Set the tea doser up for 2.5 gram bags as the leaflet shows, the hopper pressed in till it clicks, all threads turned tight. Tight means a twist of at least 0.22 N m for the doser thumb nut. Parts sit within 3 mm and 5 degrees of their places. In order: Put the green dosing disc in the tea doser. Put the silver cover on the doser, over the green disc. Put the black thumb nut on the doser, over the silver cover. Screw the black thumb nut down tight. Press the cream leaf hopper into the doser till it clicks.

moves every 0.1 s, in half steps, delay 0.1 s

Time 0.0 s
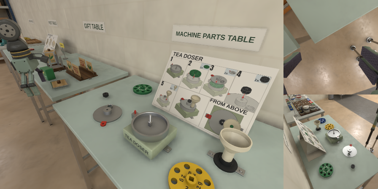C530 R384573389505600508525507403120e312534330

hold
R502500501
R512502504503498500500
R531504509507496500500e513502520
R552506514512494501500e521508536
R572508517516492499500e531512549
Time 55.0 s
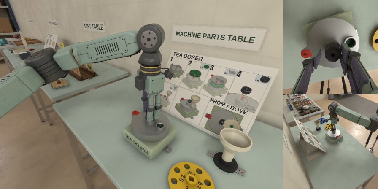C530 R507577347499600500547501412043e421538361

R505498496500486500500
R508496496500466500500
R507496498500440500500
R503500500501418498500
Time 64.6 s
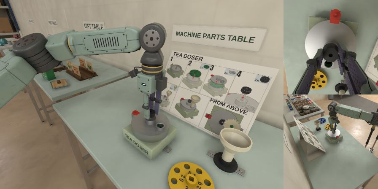C530 R508576347499600500567500575032e420528356

R500500500498606499500
R500500500499606502500
R500500500499604502500
R500500500497604500500e507526508
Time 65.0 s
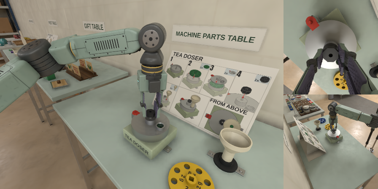C530 R509576347499600501600501507032e421532358

R500500500499604502500
R500500500499604502500
R500500500499608502500
R500500500499606502500
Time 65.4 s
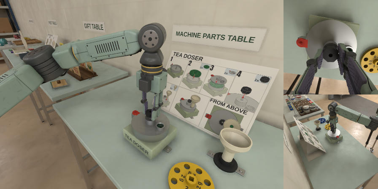C530 R509576347500600501576501434032e422536360

R500500500499604502500
R500500500499606502500
R500500500499606502500e501494498
R500500500499606502500
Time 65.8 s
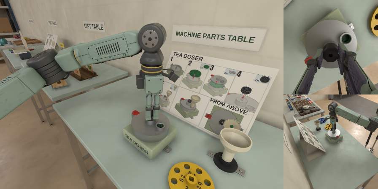C530 R509576347500600501497501400032e423539360

R500500500499604502500
R500500500499604502500e503506500
R500500500499606502500e498488496
R500500500499604502500
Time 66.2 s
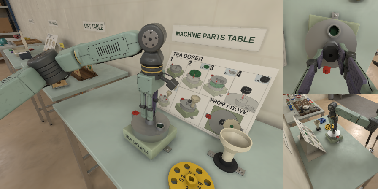C530 R509576346500600501434500425032e423539360

R499500502499606502500
R500500500499608502500
R500500500499604502500e502492497
R502500501498604503500
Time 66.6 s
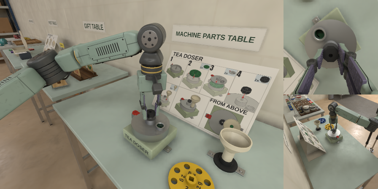C530 R508576346500600501400500494032e423540361

R502500501499606502500
R500500500499606502500
R500500500500604500500e501494498
R500500500500606500500e498482496
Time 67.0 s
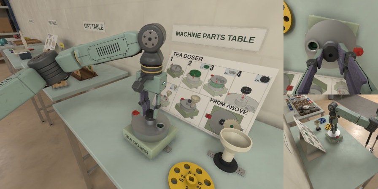C530 R508576347499600500425500566032e423541360

R502500501500600500500
R502500501500562500500
hold
hold
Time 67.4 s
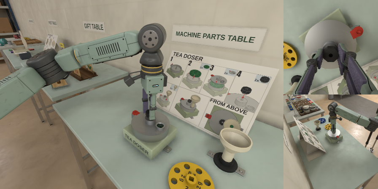C530 R508576347499600500480500598032e423539360

hold
R500500500500500500510
R500500500500500500509
hold
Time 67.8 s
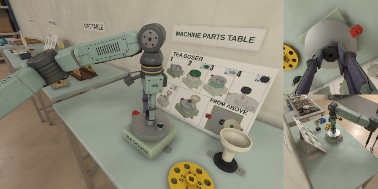C530 R508576347500600500482500598036e423539360

hold
hold
hold
R500500500500476500500
R500500500502434501500
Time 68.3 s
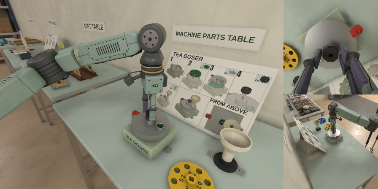C530 R508576347499600500480500598041e423539360

R500500500502406501500
R500500500500394500500
R500500500501394498500
R502500501501396498500
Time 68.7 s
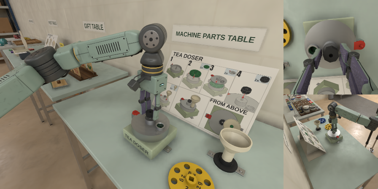C530 R508577347499600500422499562041e422536359

R500498500500396500500
R500498500500396500500
R500500500501396498500
R500500500503396500500
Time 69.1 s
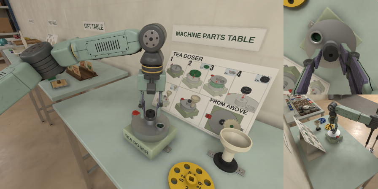C530 R509576347499600500401499489041e421532358

R500500500500396500500e494474491
R500500500500396500500e495482494
R500500500501394498500e500500500
R500500500501394498500
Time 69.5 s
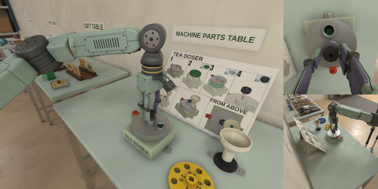C530 R509576347499600500430499429041e420529357

R500500500500396500500e502504501
R500498500500396500500e502504501
R500500500500394500500
R500500500502394501500e500500500
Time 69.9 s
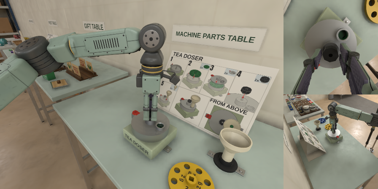C530 R509576347499600500500500400041e420529357

R500500500503396500500e502504501
R500502500501394498500
R500500500500392500500e500504503
R498498499500396500500
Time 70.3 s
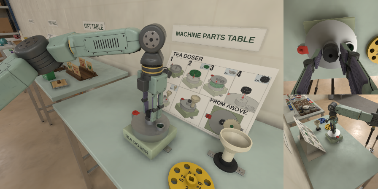C530 R509577347499600500571501430041e420528357

R500502500502394501500e500494497
R500500500502394501500e500504500
R500498500501394498500
R500500500501394498500e499502502
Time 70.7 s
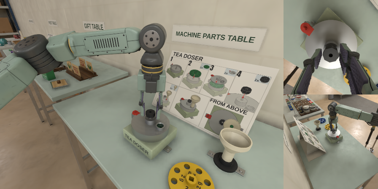C530 R508576346499600500600501501041e420529357

R500500500500394500500e503508502
R500502500500394500500
R500500500502420501500
R500498500500462500500
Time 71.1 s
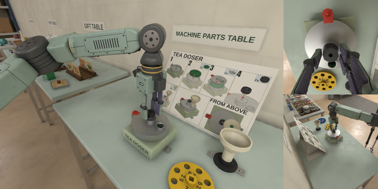C530 R508577347499600500564500577041e420527356

R500500500500490500500
hold
R500500500500502500486
hold
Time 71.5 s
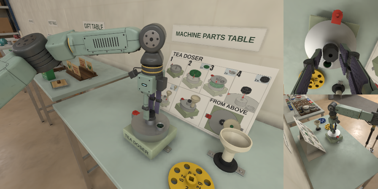C530 R508576347499600500556500583041e420527356

hold
hold
hold
hold
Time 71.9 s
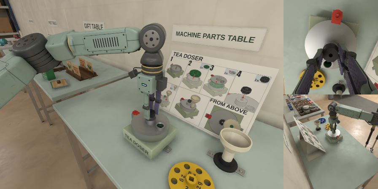C530 R508576347499600500557500582032e420527356

R500500500500500500493
R500500500500500500504
R500500500500522500500
R500500500500564500500
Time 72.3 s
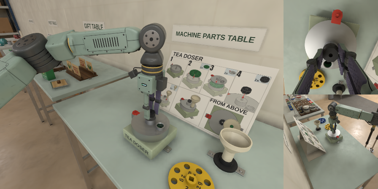C530 R508576347499600500557500582032e420527356

R500500500500596500500
R500500500497606500500
R500500500497604500500
R500500500499606502500
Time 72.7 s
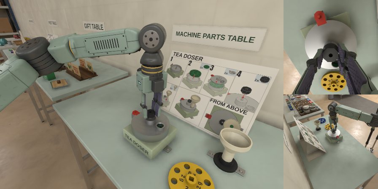C530 R508576347499600500593501536032e421531358

R500500500499604502500e507526508
R500500500499606502500
R500500500499606502500
R500500500499608502500
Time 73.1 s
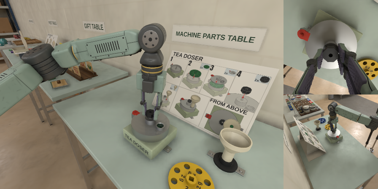C530 R509576347500600501587501450032e422536360

R500500500499604502500
R500500500499604502500
R500500500499604502500
R500500500499606502500e501496498
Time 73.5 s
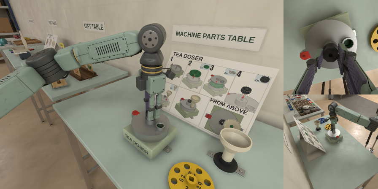C530 R509577347500600501536501407032e423539360

R500500500499606502500
R500500500499602502500
R500500500499604502500
R500500500499604502500e500492497
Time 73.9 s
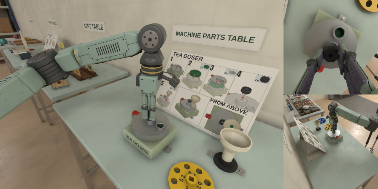C530 R509577346500600501459500409032e423540360

R499500502499604502500e498486496
R499500502499604502500
R499500502499606502500
R500500500499608502500e503502500
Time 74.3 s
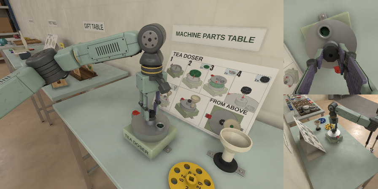C530 R508577346500600501403500474032e423540361

R500500500499604502500e501486496
R502500501500606503500
R502500501500606503500
R502500501500604503500e504502498
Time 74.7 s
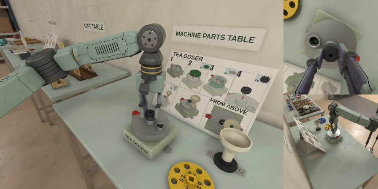C530 R508577346500600500413500550032e423540360

R502500501499604502500e501488496
R502500501499606502500
R502500501500582500500
R500500500500542500500
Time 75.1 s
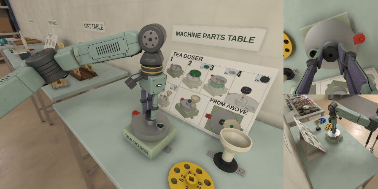C530 R508577347499600500464500593032e423539360

hold
hold
R502500501500500500510
R502500501500500500509
